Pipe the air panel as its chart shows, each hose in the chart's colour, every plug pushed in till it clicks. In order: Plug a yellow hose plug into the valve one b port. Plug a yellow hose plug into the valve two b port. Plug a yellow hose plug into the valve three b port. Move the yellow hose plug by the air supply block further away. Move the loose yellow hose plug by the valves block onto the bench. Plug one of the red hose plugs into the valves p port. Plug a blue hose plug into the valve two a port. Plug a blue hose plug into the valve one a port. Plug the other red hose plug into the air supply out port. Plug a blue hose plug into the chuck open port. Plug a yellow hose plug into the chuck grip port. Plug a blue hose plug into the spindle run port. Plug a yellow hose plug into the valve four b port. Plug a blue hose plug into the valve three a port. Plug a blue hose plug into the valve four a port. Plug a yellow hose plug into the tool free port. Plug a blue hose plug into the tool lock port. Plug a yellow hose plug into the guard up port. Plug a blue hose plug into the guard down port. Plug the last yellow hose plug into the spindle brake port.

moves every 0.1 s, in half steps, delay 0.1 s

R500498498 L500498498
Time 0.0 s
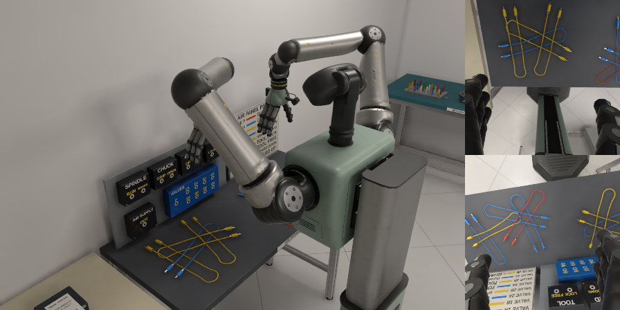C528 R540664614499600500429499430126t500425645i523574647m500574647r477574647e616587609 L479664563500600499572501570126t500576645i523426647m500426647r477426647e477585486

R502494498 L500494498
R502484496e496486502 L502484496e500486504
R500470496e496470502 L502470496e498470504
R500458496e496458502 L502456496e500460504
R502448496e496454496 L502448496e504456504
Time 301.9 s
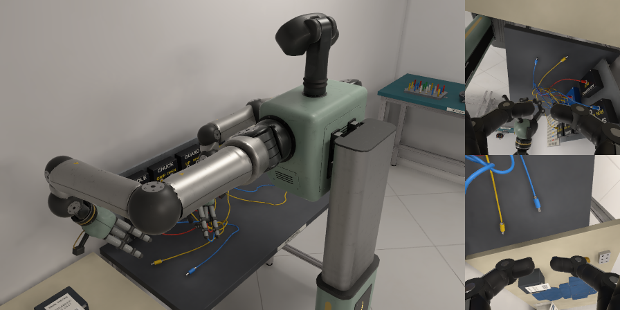C528 R464721535473592472562495422017t500482629i523603629m500516630r477603629e523653618 L419687483531582548416500555017t500518628i523400631m500484631r477400631e464617415

hold
hold
hold
hold
R504516504
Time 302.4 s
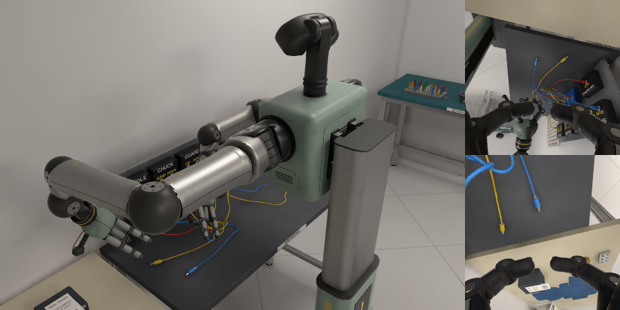C528 R464721535473592472562495422017t500482629i523603629m500516630r477603629e523653618 L419687482531582548416500555017t500518628i523400631m500484631r477400631e464617415

R502540504
R502570504498502500500
R501594506
R502610504
R502610502
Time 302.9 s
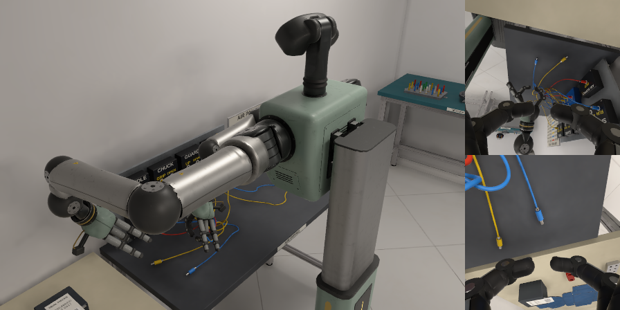C528 R463739536473592471561494421017t500482629i523603629m500516630r477603629e526661617 L419687483531582548417500555017t500518628i523400631m500484631r477400631e463617415

R504600500
R504582500
R502556500
R502536502
R504514500
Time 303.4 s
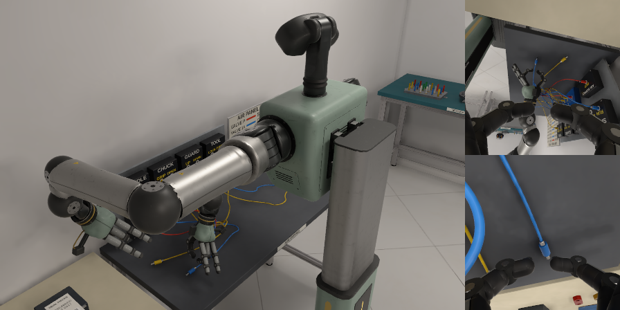C528 R463762537473592471562494421017t500482629i523603629m500516630r477603629e530672612 L419687483531582548416500555017t500518628i523400631m500484631r477400631e463617415

R504504500
hold
hold
R500516496
R501534494500498500500
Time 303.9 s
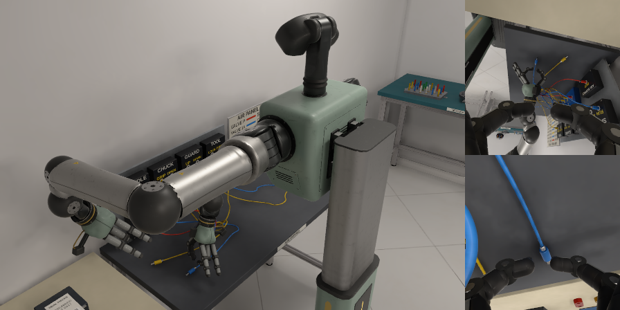C528 R463763537472592471562494421017t500482629i523603629m500516630r477603629e531673612 L419687483531582548416500555017t500518628i523400631m500484631r477400631e463617415

R503534494
R502524498
R502512500
hold
hold
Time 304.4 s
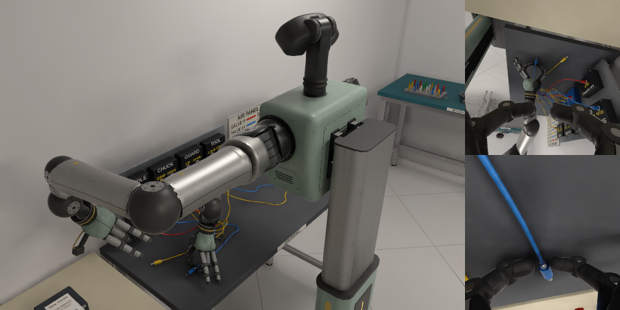C528 R463770536473592471562494422017t500482629i523603629m500516630r477603629e531675609 L419687483531582548417500555017t500518628i523400631m500484631r477400631e463617415

Rt500504500m500497500
Rt500505500m500495500
Rt500505500
Rt500504500m500495500
Rt500503500m500495500
Rt500503500m500495500
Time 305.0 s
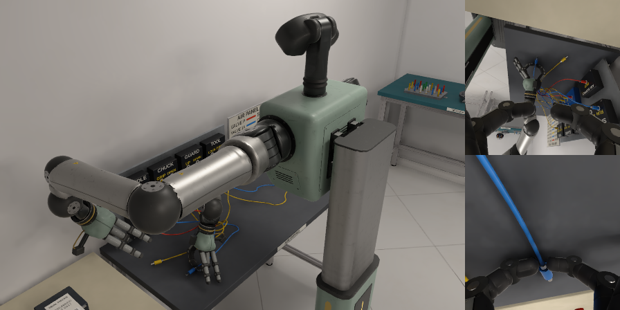C528 R463770536473592471562494422006t500487629i523603629m500510631r477603629e531676609 L419687483531582548417500555017t500518628i523400631m500484631r477400631e463617415

Rt500504500m500495500
Rt500504500m500499500
Rt500503498i500498501m500494497r500498501
Rt500506495i500495504m500488492r500494505
Rt500508494i500494505m500485490r500494505
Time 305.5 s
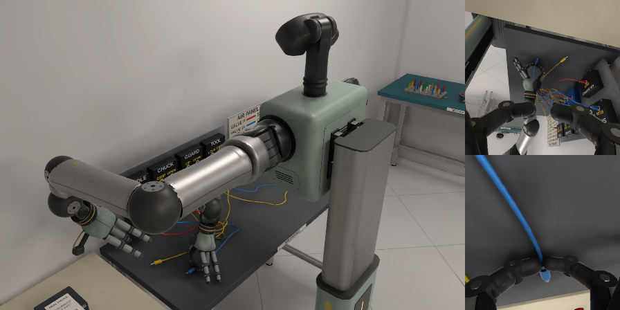C528 R463770536473592471562494422001t500490630i523602630m500508632r477602629e531675609 L419687483531582548417500555017t500518628i523400631m500484631r477400631e463617415

Rt500505497i500494505m500490494r500494505
R504492500t500506496i500494505m500488493r500494505
R504482500500502500500t500507495i500494505m500487492r500493505
R515470496502508498500t500508495i500494505m500486491r500493504e495490505
R536458486505520495500t500505497i500493505m500490494r500493504e496494504
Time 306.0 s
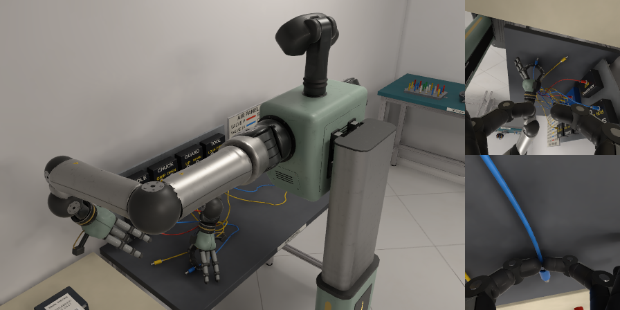C528 R464768536473592471562493422001t500489629i523595635m500508631r477593637e531675609 L419687483531582548416500555017t500518628i523400631m500484631r477400631e463617415

R558450483505532489500i500493504m500492496r500493504
R578446487506542487500i500496503m500492495r500493504
R586444508506544487500t500506497i500495503m500490494r500493504
R580446536503542488500t500507496m500489493r500494503e518502522
R576448557503540490500i500499501m500487492e505470543
